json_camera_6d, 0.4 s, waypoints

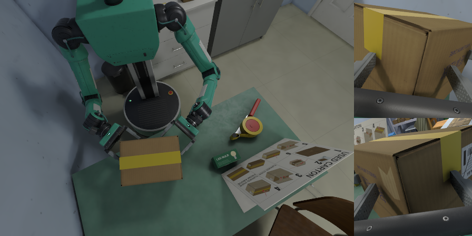R -211 136 710, 82 56 -10, -57 80 -17, 110. L -21 116 726, -67 73 -16, -74 -66 12, 110. Base. Camera 1658, -3 -41 -91
{"right": {"position": [-0.211, 0.136, 0.710], "rotation": [0.017, -0.201, -0.980, -0.572, 0.802, -0.174], "gripper": 0.110}, "left": {"position": [-0.021, 0.116, 0.726], "rotation": [0.018, -0.193, -0.981, -0.741, -0.661, 0.117], "gripper": 0.110}, "base": [0.000, 0.000, 0.000]}

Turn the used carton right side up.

{"right": {"position": [-0.205, 0.132, 0.672], "rotation": [0.097, 0.093, -0.991, -0.527, 0.850, 0.028], "gripper": 0.110}, "left": {"position": [-0.026, 0.106, 0.694], "rotation": [0.084, 0.108, -0.991, -0.736, -0.663, -0.135], "gripper": 0.110}, "base": [0.000, 0.000, 0.000]}
